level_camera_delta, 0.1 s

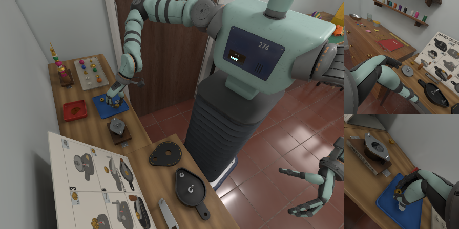R -203 567 531, 1 100 0, -83 1 -56, 11, tips 13 26 104, 20 50 105, 5 50 105. L 341 447 142, -88 45 12, 4 -19 98, 81, tips 13 10 103, 18 -89 104, 3 -89 105. Base. Camera 601, 6 76 65, 100 -8 0

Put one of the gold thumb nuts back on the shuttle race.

R500484499500472500489t500508498i499497499m500496499 L500500500 B500500500
